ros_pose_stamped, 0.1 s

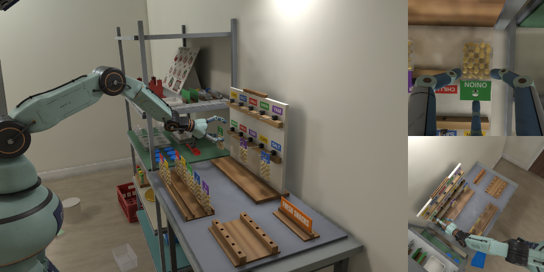R 813 211 179, 93 -2 -38, 20 87 44, 74, tips 0 -38 146, 31 20 146, -51 30 147. Base. Camera 224 -1073 636, 35 88 -31, 93 -38 -4
pose: {position: {x: 0.8128, y: 0.2108, z: 0.1787}, orientation: {x: 0.213, y: 0.802, z: 0.132, w: 0.542}}
gripper: {position: 0.0736}
thumb: {thumb_x: 0.0000, thumb_y: -0.0378, thumb_z: 0.1465}
index: {index_x: 0.0315, index_y: 0.0196, index_z: 0.1463}
middle: {middle_x: -0.0514, middle_y: 0.0300, middle_z: 0.1466}
base: {forward: 0.0000, left: 0.0000, turn_left: 0.000}

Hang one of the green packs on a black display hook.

pose: {position: {x: 0.8225, y: 0.2110, z: 0.1748}, orientation: {x: 0.213, y: 0.802, z: 0.133, w: 0.542}}
gripper: {position: 0.0591}
thumb: {thumb_x: 0.0000, thumb_y: -0.0329, thumb_z: 0.1455}
index: {index_x: 0.0268, index_y: 0.0142, index_z: 0.1447}
middle: {middle_x: -0.0514, middle_y: 0.0301, middle_z: 0.1465}
